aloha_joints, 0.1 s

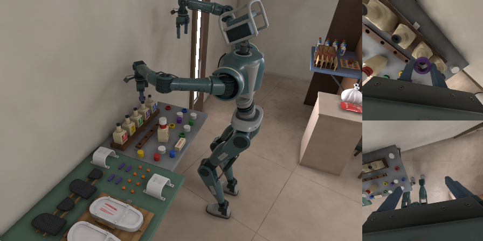R joints 141 27 -128 65 -47 101 -153, 505 -237 463, 0 0 -100, 0 -100 0, 110. L joints 96 35 -100 72 -84 85 -113, 569 227 185, 1 0 -100, 51 -86 0, 40. Torso joints 414. Base. Camera -225 1368 985, 34 -74 -58, -91 -42 1
[1.675, 0.605, -1.738, 1.254, -1.458, 1.489, -1.965, 0.37, 2.458, 0.473, -2.234, 1.137, -0.816, 1.762, -2.671, 1.00, 0.414, 0.000, 0.000, 0.000]

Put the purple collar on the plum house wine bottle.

[1.666, 0.605, -1.739, 1.253, -1.463, 1.481, -1.966, 0.32, 2.458, 0.473, -2.234, 1.136, -0.816, 1.762, -2.672, 1.00, 0.414, 0.000, 0.000, 0.000]
